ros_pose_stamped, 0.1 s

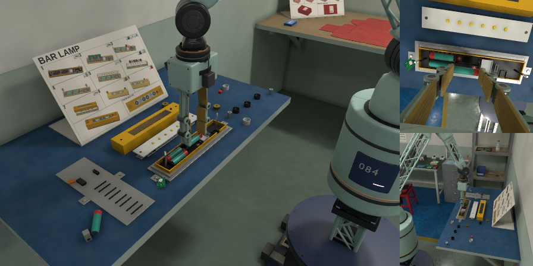R 439 -478 858, 0 0 -100, -100 1 0, 63. Base. Camera 1061 3 1408, -66 -49 -58, -60 80 0
pose: {position: {x: 0.4391, y: -0.4784, z: 0.8580}, orientation: {x: -0.703, y: 0.711, z: 0.000, w: 0.002}}
gripper: {position: 0.0629}
base: {forward: 0.0000, left: 0.0000, turn_left: 0.000}

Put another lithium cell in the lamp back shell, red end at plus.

pose: {position: {x: 0.4391, y: -0.4784, z: 0.8530}, orientation: {x: -0.703, y: 0.711, z: -0.001, w: 0.002}}
gripper: {position: 0.0535}
